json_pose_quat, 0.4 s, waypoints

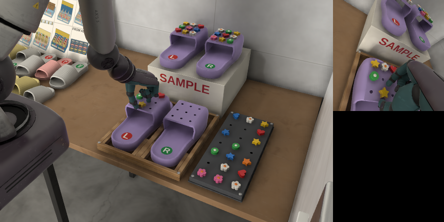R 461 -70 84, 3 -1 -100, 94 -34 4, 17, tips 15 24 125, 15 70 126, 6 43 74, -10 40 66, -21 39 59. Base. Camera -232 -516 656, 71 37 -59, 46 -89 0
{"arm": {"position": [0.461, -0.070, 0.084], "rotation": [0.014, 0.820, 0.572, 0.010], "gripper": 0.017, "thumb": [0.015, 0.024, 0.125], "index": [0.015, 0.070, 0.126], "middle": [0.006, 0.043, 0.074], "ring": [-0.010, 0.040, 0.066], "little": [-0.021, 0.039, 0.059]}, "base": [0.000, 0.000, 0.000]}

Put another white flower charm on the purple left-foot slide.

{"arm": {"position": [0.459, -0.082, 0.109], "index": [0.014, 0.070, 0.126], "middle": [0.006, 0.043, 0.075]}}
